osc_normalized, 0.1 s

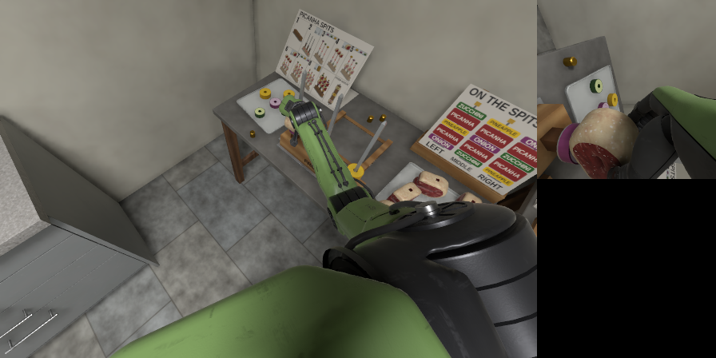R 649 -375 208, 29 -64 -71, 91 41 0, 49, tips 16 13 124, 21 77 126, 4 77 125, -12 73 121. Base. Camera 112 -27 833, 46 -20 -87, -40 -92 0

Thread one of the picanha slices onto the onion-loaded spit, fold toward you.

[0.000, 0.000, 0.000, 0.000, 0.000, 0.000, -0.10, 0.001, -0.012, 0.000, 0.001, 0.007, -0.001, 0.000, 0.007, 0.000, 0.000, 0.000, 0.000, 0.000, 0.000, 0.000]
